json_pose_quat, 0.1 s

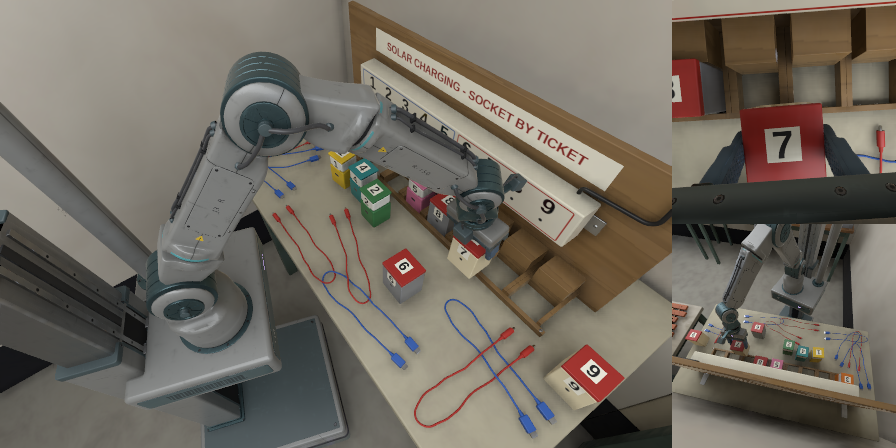R 643 -28 133, 24 8 -97, 33 -94 0, 71. Base. Camera 314 -368 784, 7 60 -80, 96 -25 -10
{"arm": {"position": [0.643, -0.028, 0.133], "rotation": [0.021, -0.977, -0.166, -0.128], "gripper": 0.071}, "base": [0.000, 0.000, 0.000]}

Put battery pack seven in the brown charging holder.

{"arm": {"position": [0.678, -0.060, 0.133], "rotation": [0.020, -0.979, -0.158, -0.128], "gripper": 0.059}}
